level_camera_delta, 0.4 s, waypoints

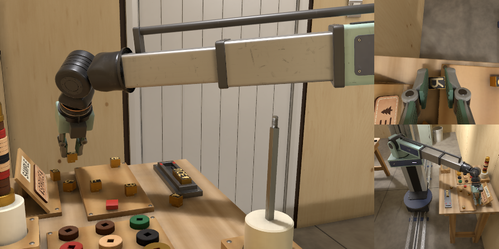R -263 290 922, -25 82 52, 90 0 43, 21. Base. Camera 1140, 0 24 97, 100 0 0

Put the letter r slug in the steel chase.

R616481490500505500479 B500500500
